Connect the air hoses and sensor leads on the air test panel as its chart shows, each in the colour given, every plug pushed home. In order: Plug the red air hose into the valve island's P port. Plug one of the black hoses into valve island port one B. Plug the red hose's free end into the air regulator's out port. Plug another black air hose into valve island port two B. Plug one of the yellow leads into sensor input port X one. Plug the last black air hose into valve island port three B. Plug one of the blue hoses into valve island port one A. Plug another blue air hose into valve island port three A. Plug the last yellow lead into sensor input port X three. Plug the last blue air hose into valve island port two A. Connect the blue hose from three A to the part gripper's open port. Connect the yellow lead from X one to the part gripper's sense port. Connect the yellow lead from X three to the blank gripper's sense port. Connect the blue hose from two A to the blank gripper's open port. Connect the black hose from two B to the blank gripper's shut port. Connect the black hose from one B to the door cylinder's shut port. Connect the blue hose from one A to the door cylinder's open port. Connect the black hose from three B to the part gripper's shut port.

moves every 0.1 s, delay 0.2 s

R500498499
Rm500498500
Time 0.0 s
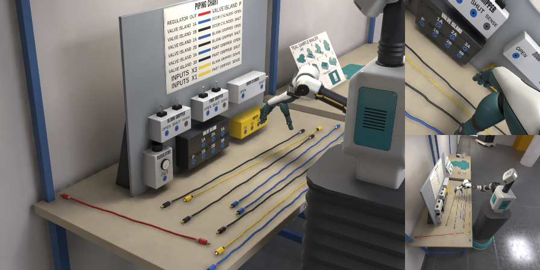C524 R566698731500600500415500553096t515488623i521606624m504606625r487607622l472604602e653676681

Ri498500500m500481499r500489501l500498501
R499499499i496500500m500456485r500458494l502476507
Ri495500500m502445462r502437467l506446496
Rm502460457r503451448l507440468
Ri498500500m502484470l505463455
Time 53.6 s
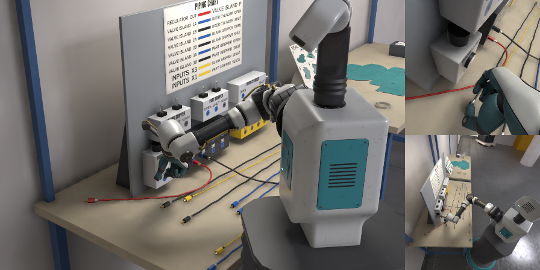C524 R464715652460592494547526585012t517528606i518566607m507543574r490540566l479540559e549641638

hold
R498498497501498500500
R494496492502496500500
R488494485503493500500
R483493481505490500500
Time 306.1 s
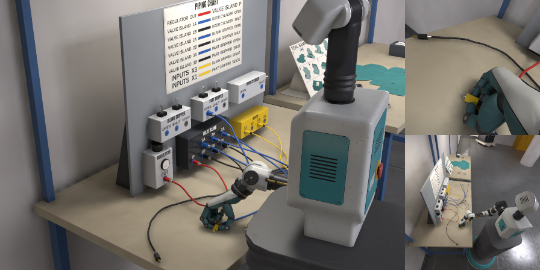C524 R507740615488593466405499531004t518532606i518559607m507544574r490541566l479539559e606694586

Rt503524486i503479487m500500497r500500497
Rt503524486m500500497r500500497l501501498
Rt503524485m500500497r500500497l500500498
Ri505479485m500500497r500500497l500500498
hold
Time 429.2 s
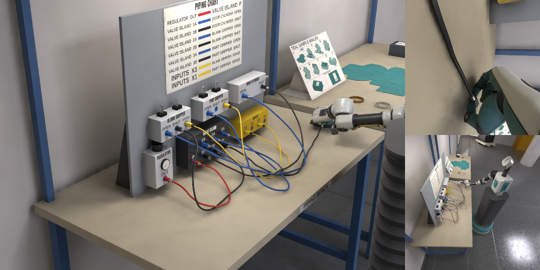C524 R630738819528572564409500541002t517534606i519559607m506543568r490541560l479540555e696685728

R502500499
R502497499t503519489m500501498l500501498
R501491499
R499484498500499500500m500501499r499501499
R496473497500497500500t502515491i503486491m500501498l500501499
R495464494500495499500t501511494i502490495r500501499
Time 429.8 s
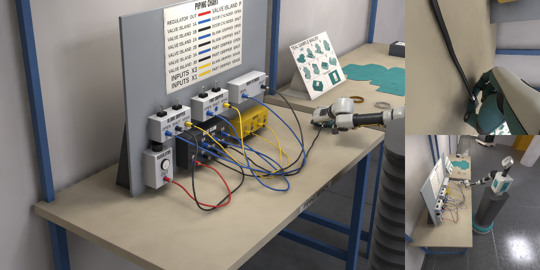C524 R631738819529572563409500541002t518534607i518559608m506544564r490541557l478541552e697685728

R491456491500493499500t500508495i501492496r500501499
R488451487499491499500
R484447484499489499500
R482445481499487499500t500510494i502491495
R479445479499486499500t501512493i502489494m500500501
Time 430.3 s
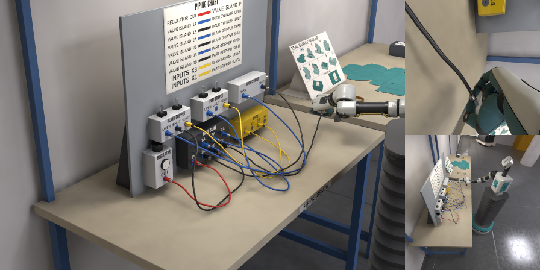C524 R628721816524572566406501533003t518533606i518558608m506545562r490543555l478542551e705679734

R477446478499486499500t501514493i503488493
R475448476499486499500t501515491i503486491
R473450474498486499500t501514492i501487492
R470455471498487499500t501509495i498491494m500500499r500501500
R468460469499487499500t502508496i497491495
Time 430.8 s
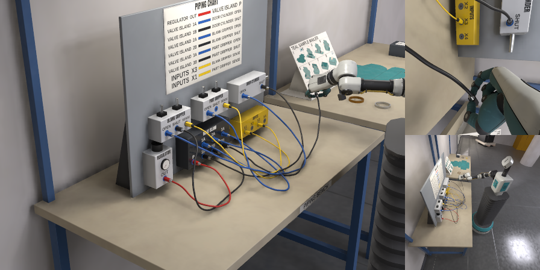C524 R617696807510572569401503511002t517535606i522558608m506545563r490543555l478542551e711665745

R465468466499487500500t503506497i496492495
R462474464499486500500i501492496
R459482462498486499500m500500501
R457489459499486499500i501492496
R456494458499486499500t501508496i501491495
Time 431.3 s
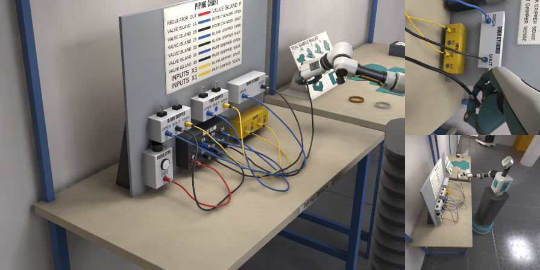C524 R602679792495573568401504489002t518535606i519558608m506545562r490544555l478542551e699669744

R456497457499486499500t501507497i501492496
R457497458499487499500
R457498457499487499500
R457499458499487500500
R457499457499486500500
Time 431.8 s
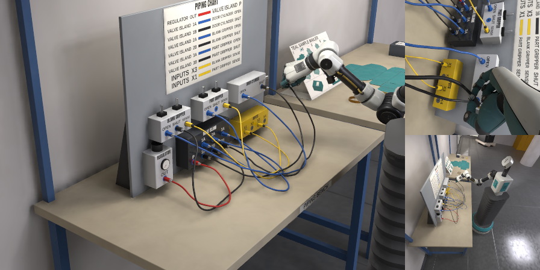C524 R580677773481575564406505467002t518534606i520558608m506545563r490544555l478542551e669684726

R457499457499486500500t501508496i500491495
R458498457499486499500t501507497i500492496
R457498457500486499500t501509495i501490494
R458498458500487499500t501508496i502491495
R458499457499487500500t501510495i502490494
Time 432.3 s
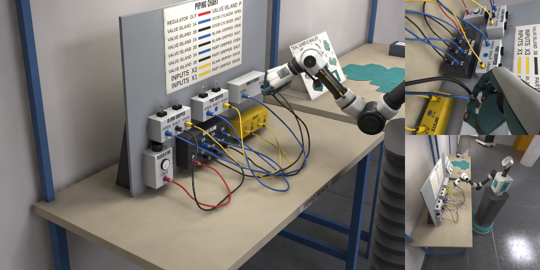C524 R559677752468576557416505446002t518534606i518558608m506545563r490544555l478542551e647683707

R459499458499487500500t502512494i503488493
R459501460499487500500t502514492i503486491
R460503464499487500500t502516492i501484490
R463507472499489500500t503517490i499483488
R467509481499492500500
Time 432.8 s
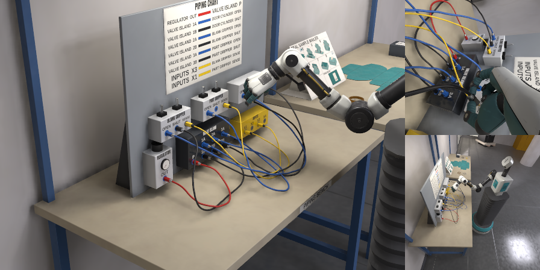C524 R539677733458577548429506429001t518535605i523557608m506545563r490544555l478542551e632676693

R473511493500495500500
R478512502500497500500t502517491i504483489
R482512508
R485509510
R489506508
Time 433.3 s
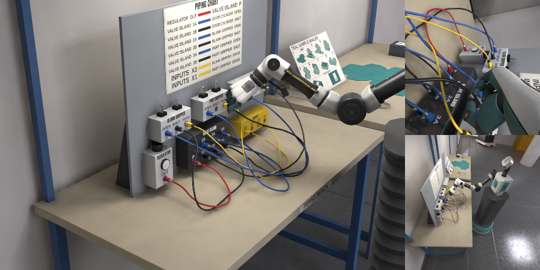C524 R523683725453578542439506421001t519535605i518558608m506545563r490544555l478542551e624668692

R493504506
R496501503t501515492i503485490
Rt501513494i503486491
R500498499t500509496i502490494m500500499
Rt500506498i501492495
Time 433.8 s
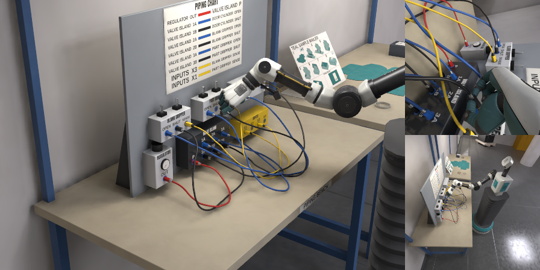C524 R517687729453578542439506421001t519535605i519558608m506545563r490544555l478542551e622663696

hold
Rt501507497
hold
R501498498
hold
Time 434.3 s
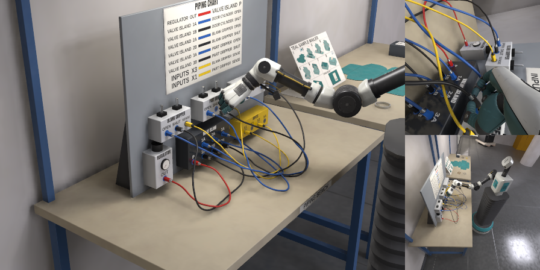C524 R517687729453578542439506421002t518534606i519558608m506545562r490544555l478542551e622663696

hold
R498500499497498496500
R496501501494497492500
R496500502494497493500
R498499501t501509496i502490494m500500501
R499498501t501511495i502489493
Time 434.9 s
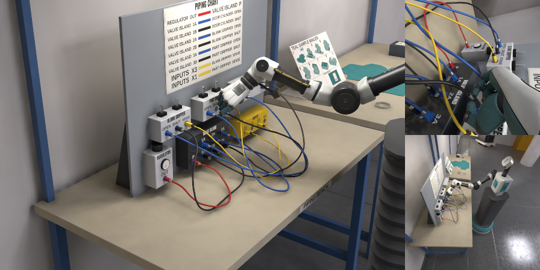C524 R517688729456581538441506419002t518534606i519558608m506545562r490544555l478542551e619659698

R498497501t501507497i502492495
R497497501i502492495
R497498501
hold
hold
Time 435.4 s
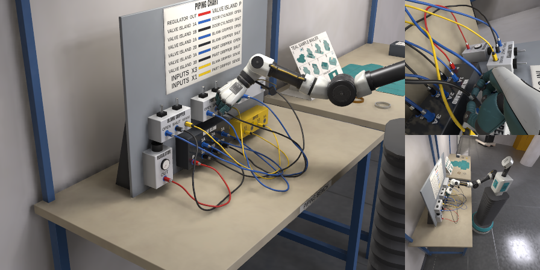C524 R515688730458584535442505418002t518534606i519558608m506545563r490544555l478542551e617654700

hold
hold
hold
hold
hold
R500498498503500504500t500506497i500493496
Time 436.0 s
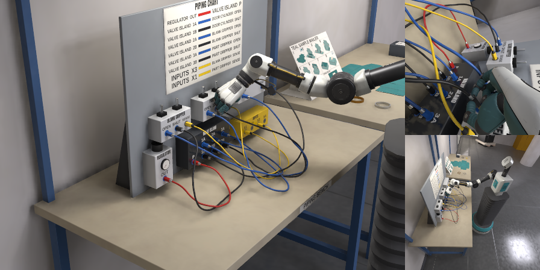C524 R515688731458584535442505418002t519534606i519558607m506545563r490544555l478542551e617653701

R501498498507499509500t500505498i500494497
R501497498509499512500t500504498i501495497
R501496499509500513500t500503499i501496498
R501496499509500512500
R501496499509500512500t499502499i500497498r500500501
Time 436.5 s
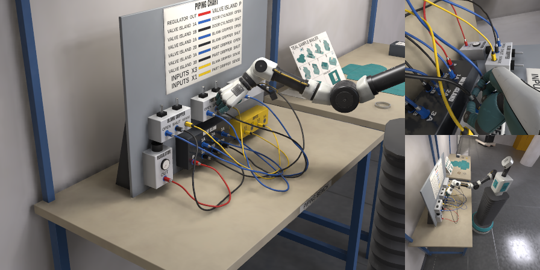C524 R514687731449575541443505418003t518534606i518558608m506545563r490544555l478542551e620660698

R500496499509500512500r500499501l501499501
R500496499508501511500m500500501
R500497499503501503500t500502499r500499501
R500497499497501496500m500499502l500500501
R500497499495500494500
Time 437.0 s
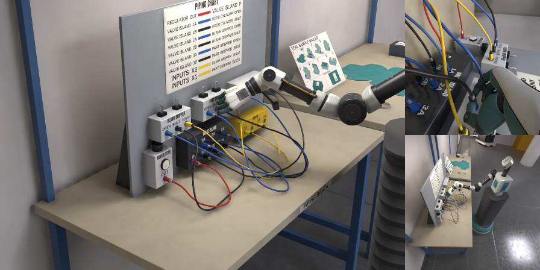C524 R514686731436558550441505419003t518533606i518558607m506545563r490543557l479541551e626669694

Rt500503498
Rt500503499m500501499
Rt499502499i500497499m500501500
Rm500500501r500500501
Rl501499501
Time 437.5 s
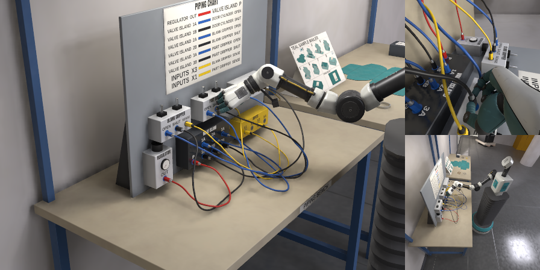C524 R514686732440564548441505419003t518533606i518558607m506545564r490542557l478541552e624667695

Rt500502499
hold
hold
hold
hold
hold
